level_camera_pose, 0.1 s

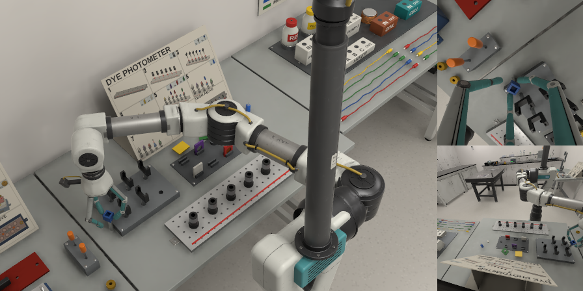R -326 1330 914, 0 100 -1, 40 1 91, 39, tips 0 -26 199, 23 13 199, -22 13 200. Base. Camera 1406, 0 75 67, 100 0 0
R419832478500600499540501591039t500500500i500500500m500500500 B500500500

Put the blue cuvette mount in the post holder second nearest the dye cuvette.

R418833478500600499540501591038i498499501m502499501
